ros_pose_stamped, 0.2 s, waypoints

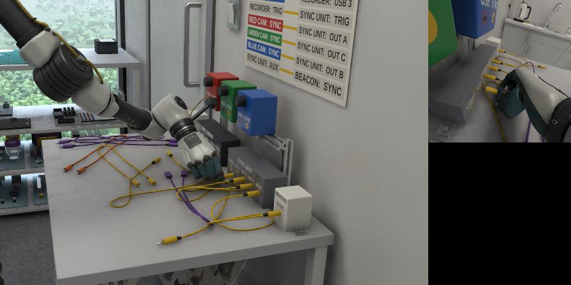R 175 -720 15, 4 -47 -88, -89 -41 18, 0, tips 16 38 106, 19 53 108, 7 45 63, -10 43 56, -22 42 51. Base. Camera -954 -890 494, 94 16 -31, 18 -98 3
pose: {position: {x: 0.1746, y: -0.7203, z: 0.0154}, orientation: {x: 0.828, y: -0.506, z: 0.142, w: 0.195}}
gripper: {position: 0.0000}
thumb: {thumb_x: 0.0158, thumb_y: 0.0379, thumb_z: 0.1056}
index: {index_x: 0.0189, index_y: 0.0527, index_z: 0.1082}
middle: {middle_x: 0.0067, middle_y: 0.0454, middle_z: 0.0628}
ring: {ring_x: -0.0100, ring_y: 0.0433, ring_z: 0.0557}
little: {little_x: -0.0219, little_y: 0.0421, little_z: 0.0508}
base: {forward: 0.0000, left: 0.0000, turn_left: 0.000}

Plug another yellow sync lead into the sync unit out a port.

pose: {position: {x: 0.1811, y: -0.7204, z: 0.0206}, orientation: {x: 0.832, y: -0.502, z: 0.145, w: 0.190}}
thumb: {thumb_x: 0.0188, thumb_y: 0.0518, thumb_z: 0.0987}
index: {index_x: 0.0219, index_y: 0.0388, index_z: 0.0992}
middle: {middle_x: 0.0066, middle_y: 0.0455, middle_z: 0.0629}
ring: {ring_x: -0.0101, ring_y: 0.0435, ring_z: 0.0556}
little: {little_x: -0.0212, little_y: 0.0413, little_z: 0.0516}
base: {forward: -0.0003, left: -0.0002, turn_left: 0.000}
